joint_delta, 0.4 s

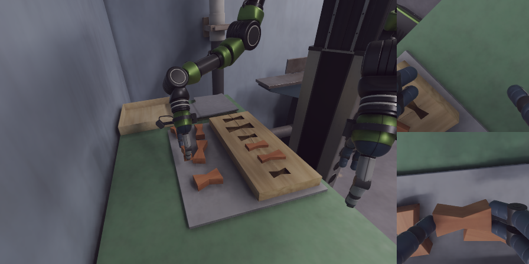R joints -10 22 58 39 -66 103, 601 -65 93, 0 0 -100, -26 -97 0, 54, tips 0 -36 145, 12 36 146, -12 36 146. L joints 18 -17 117 -9 -62 -166, 403 339 180, 0 0 -100, 87 50 0, 98, tips 0 58 145, 12 -57 147, -12 -57 147. Torso joints 825. Base. Camera 806 450 499, -38 -76 -52, -87 49 -7

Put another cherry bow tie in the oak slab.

R389462574506323341485t500518496i500485497m500485497 L500501499500500500501t500500500i500500500m500500500 B500500500
